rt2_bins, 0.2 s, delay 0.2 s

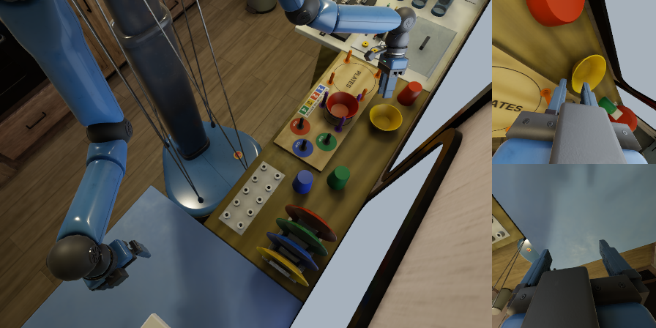R 399 -431 943, 0 0 -100, 0 -100 0, 94. L 475 523 848, 40 -32 -86, 67 -53 52, 30. Base. Camera 644 -232 1671, -32 24 -91, 66 75 -3

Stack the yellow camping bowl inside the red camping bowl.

0 128 128 128 128 128 128 0 128 128 127 128 128 128 173 128 128 128
